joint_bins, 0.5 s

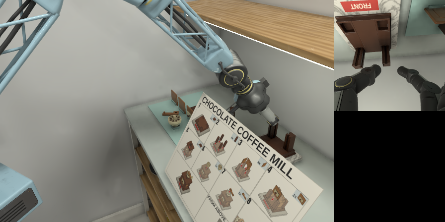R joints 36 42 1 94 20 5 -102, 783 -513 929, 52 -33 -79, 65 75 11, 35, tips 0 -31 176, 30 125 157, 0 28 178, -30 125 157. Torso joints 472. Base. Camera -18 -640 1438, 71 47 -52, 51 -85 -8

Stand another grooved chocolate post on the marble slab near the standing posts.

65 120 68 147 114 130 201 62 128 128 128 128 128 128 128 128 128 128 128 128 129 128 128 128
